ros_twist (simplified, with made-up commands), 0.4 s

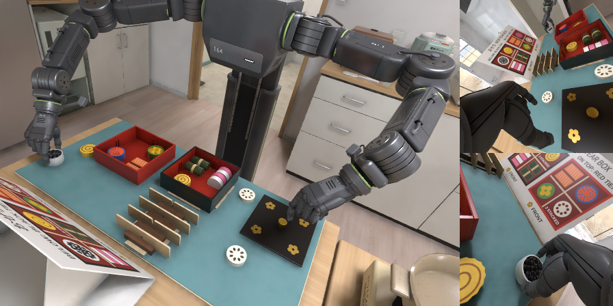R 608 -273 757, 0 1 -100, 87 50 0, 29, tips 13 10 105, 13 67 106, 5 37 62, -8 34 55, -18 33 50. L 487 400 871, 0 0 -100, -62 78 0, 37, tips 12 -5 105, 13 -73 106, 5 -36 62, -8 -34 55, -18 -33 50. Base. Camera 927 381 1281, -75 -31 -59, -48 86 17

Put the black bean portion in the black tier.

right_twist: {linear: {x: -0.008, y: 0.022, z: 0.020}, angular: {x: -0.01, y: -0.01, z: 0.01}}
right_gripper: {position: 0.014}
right_thumb: {thumb_x: 0.000, thumb_y: 0.003, thumb_z: 0.000}
right_index: {index_x: 0.000, index_y: -0.004, index_z: 0.000}
right_middle: {middle_x: 0.000, middle_y: 0.000, middle_z: -0.005}
right_ring: {ring_x: 0.000, ring_y: 0.000, ring_z: -0.005}
right_little: {little_x: 0.001, little_y: 0.001, little_z: -0.005}
left_twist: {linear: {x: 0.000, y: 0.000, z: 0.000}, angular: {x: 0.00, y: 0.00, z: 0.00}}
left_gripper: {position: 0.037}
left_thumb: {thumb_x: 0.000, thumb_y: 0.000, thumb_z: 0.000}
left_index: {index_x: 0.000, index_y: 0.000, index_z: 0.000}
left_middle: {middle_x: 0.000, middle_y: 0.000, middle_z: 0.000}
left_ring: {ring_x: 0.000, ring_y: 0.000, ring_z: 0.000}
left_little: {little_x: 0.000, little_y: 0.000, little_z: 0.000}
cmd_vel: {linear: {x: 0.000, y: 0.000}, angular: {z: 0.000}}
